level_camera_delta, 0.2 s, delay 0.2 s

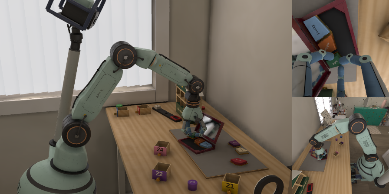R 206 667 1435, -2 100 2, -92 -2 39, 22, tips 0 -26 133, 4 3 131, -22 14 133. Base. Camera 1467, 0 31 95, 100 1 0

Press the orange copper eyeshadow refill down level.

R500510500500500500485t500504498i500500500m504494497 B500500500
